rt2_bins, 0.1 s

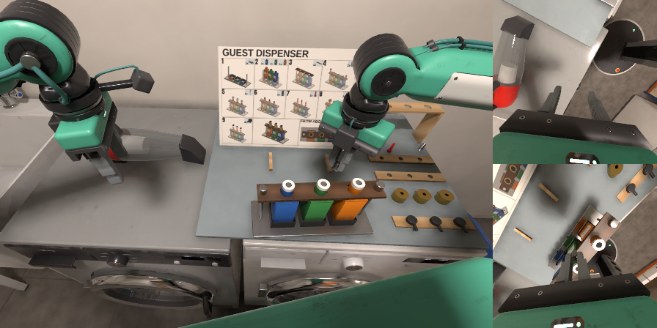R 406 -270 199, 0 0 -100, -81 -59 0, 10. L 443 158 251, 0 0 -100, -100 -3 0, 54. Base. Camera 131 -16 568, 64 -13 -76, -20 -98 0

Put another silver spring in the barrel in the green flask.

0 123 134 129 128 128 128 254 128 128 128 128 128 128 130 128 128 128
